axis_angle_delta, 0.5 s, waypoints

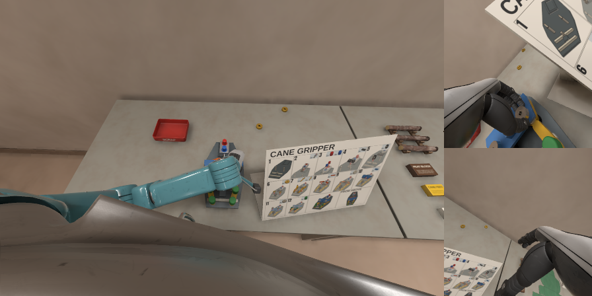R 426 -363 1298, 0 0 -100, 100 0 0, 96, tips 15 -12 123, 21 106 124, 4 106 125. L 372 36 872, 0 -1 -100, -100 -1 0, 22, tips 15 -28 124, 24 -64 125, 7 -65 125. Base. Head 15 57. Camera 111 18 1426, 52 14 -84, 26 -97 0

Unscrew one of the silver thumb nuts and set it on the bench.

right position: 0.0 0.0 0.0
left position: -0.1 0.1 0.0; rotation: 0.03 0.01 1.00 28.5; gripper: 0.7; thumb: 0.2 -1.9 -0.6; index: -0.1 0.9 -0.2; middle: -0.1 0.9 -0.4
base: 0.0 0.0 0.0
head: -0.1 0.0
